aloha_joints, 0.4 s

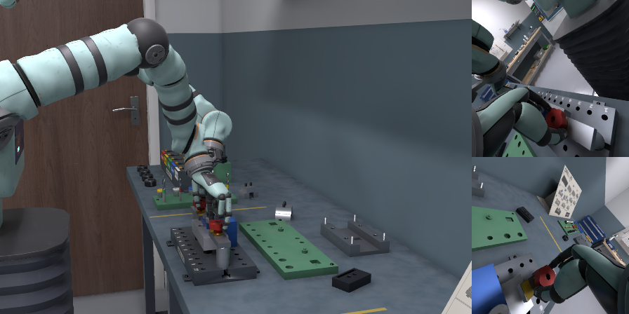R joints 120 16 -131 88 129 -81 172, 484 -87 112, -1 0 -100, 36 -93 0, 22, tips 13 15 105, 13 62 106, 6 38 53. L joints 106 37 -128 74 -23 64 53, 484 89 112, 0 0 -100, 47 88 0, 22, tips 14 -16 104, 12 -63 106, 6 -37 53. Torso joints 310. Base. Camera 204 -1237 500, 26 94 -20, 96 -27 -1
[1.845, 0.650, -2.226, 1.300, -0.395, 1.113, 0.917, 0.27, 0.014, -0.016, 0.104, 0.012, -0.063, 0.106, 0.006, -0.037, 0.053, 2.089, 0.283, -2.278, 1.534, 2.245, -1.422, 3.008, 0.27, 0.013, 0.015, 0.105, 0.013, 0.062, 0.106, 0.006, 0.038, 0.053, 0.310, 0.000, 0.000, 0.000]

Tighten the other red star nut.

[1.937, 0.771, -2.299, 1.623, -0.094, 0.478, 1.470, 0.39, 0.013, -0.009, 0.104, 0.012, -0.069, 0.105, 0.006, -0.037, 0.059, 2.085, 0.450, -2.241, 1.810, 1.663, -1.208, 2.749, 0.39, 0.013, 0.008, 0.105, 0.013, 0.069, 0.106, 0.006, 0.036, 0.059, 0.310, 0.000, 0.000, 0.000]
